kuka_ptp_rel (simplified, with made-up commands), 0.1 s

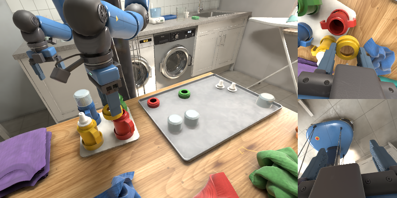R joints 9 -21 133 0 -112 -9, 289 -250 146, 0 0 -100, 0 -100 0, 94. L joints -16 32 74 0 -106 140, 598 65 174, 0 0 -100, 83 55 0, 47. Torso joints 772. Base. Camera 928 167 423, -81 1 -58, 7 100 -7

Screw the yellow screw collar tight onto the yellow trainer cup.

L: PTP_REL {A1 -2.24, A2 0.86, A3 -0.82, A4 -0.10, A5 -0.02, A6 6.05}
L: GRIP(37.9)
